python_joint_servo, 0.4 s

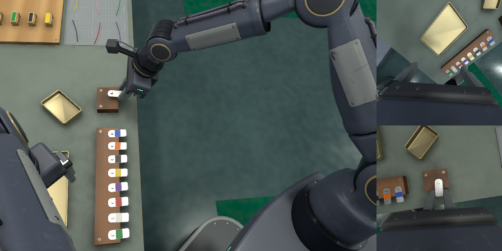R joints 3 60 16 77 -36 32 -16, 632 -66 41, 30 28 -91, 70 -71 1, 19. L joints -3 27 -2 92 -21 63 11, 487 248 186, 0 0 -100, 0 -100 0, 110. Torso joints 516. Camera 277 234 726, 21 -45 -87, -73 -66 16
right.servo_j([0.050, 1.039, 0.285, 1.345, -0.620, 0.551, -0.272])
right.gripper.move(0.019)
left.servo_j([-0.045, 0.467, -0.043, 1.611, -0.374, 1.096, 0.183])
left.gripper.move(0.110)
torso.move(0.516)

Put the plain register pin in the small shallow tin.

right.servo_j([-0.182, 1.110, 0.146, 1.148, -0.577, 0.685, 0.089])
right.gripper.move(0.014)
left.servo_j([-0.045, 0.467, -0.043, 1.609, -0.373, 1.098, 0.183])
